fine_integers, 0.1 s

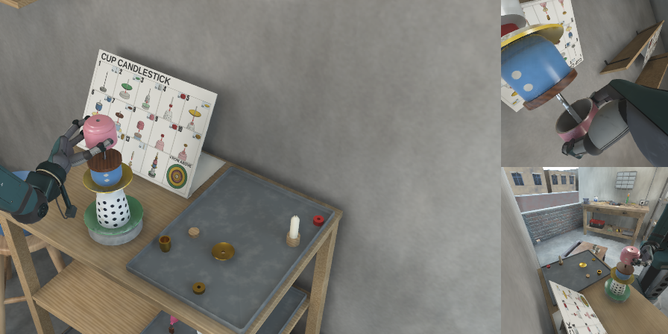R 455 369 302, 95 15 26, -16 99 1, 67, tips 16 6 125, 21 91 128, 4 85 126. Base. Camera 332 -766 1121, 31 70 -64, 92 -38 3
45512,36949,30210,-941,13026,1393,6698,1566,610,12487,2118,9088,12812,431,8528,12554,0,0,0

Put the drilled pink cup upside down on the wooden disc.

45469,36903,29355,-920,13025,1377,5208,1781,4312,11878,2097,8152,12820,447,7316,12397,6,2,0
